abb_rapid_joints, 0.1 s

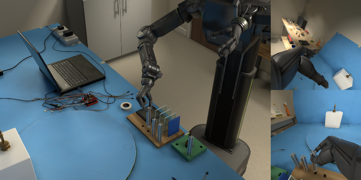R joints 38 45 -59 101 25 -39 94, 572 -120 160, 20 64 -74, 96 -30 0, 3, tips 13 28 104, 13 50 105, 6 37 54, -8 34 49, -18 34 44. L joints -38 128 66 135 55 -72 172, 503 129 572, 71 -61 -36, -61 -78 12, 81, tips 13 10 103, 18 -89 104, 3 -89 105, -11 -90 102, -24 -88 86. Torso joints 782. Base. Camera 1505 604 1142, -61 -53 -59, -65 76 0
T_ROB_R: MoveAbsJ [37.6,45.1,-59.0,101.4,24.9,-39.2,94.1], vmax, fine, tool0;
T_ROB_R: g_MoveTo 2.8;
T_ROB_R: Set_thumb [12.6,28.0,104.2];
T_ROB_R: Set_index [13.1,49.8,105.3];
T_ROB_R: Set_middle [5.7,36.8,53.8];
T_ROB_R: Set_ring [-8.2,33.9,48.7];
T_ROB_R: Set_little [-18.0,34.1,43.6];
T_ROB_L: MoveAbsJ [-37.6,127.9,66.3,134.6,55.3,-71.8,172.4], vmax, fine, tool0;
T_ROB_L: g_MoveTo 80.6;
T_ROB_L: Set_thumb [12.6,10.3,103.3];
T_ROB_L: Set_index [17.8,-89.0,104.3];
T_ROB_L: Set_middle [3.3,-89.5,105.3];
T_ROB_L: Set_ring [-10.6,-90.1,102.1];
T_ROB_L: Set_little [-23.6,-87.9,85.7];
Set_torso [782.5];
Set_base [0.0,0.0,0.0];

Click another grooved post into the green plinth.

T_ROB_R: MoveAbsJ [43.4,48.2,-57.2,108.9,32.2,-47.4,92.9], vmax, fine, tool0;
T_ROB_R: g_MoveTo 0.0;
T_ROB_R: Set_thumb [14.4,42.7,99.2];
T_ROB_R: Set_index [16.3,35.0,99.3];
T_ROB_R: Set_middle [5.7,37.8,53.0];
T_ROB_R: Set_ring [-8.3,34.9,47.9];
T_ROB_R: Set_little [-18.0,34.9,42.8];
Set_base [-0.2,-0.1,0.0];
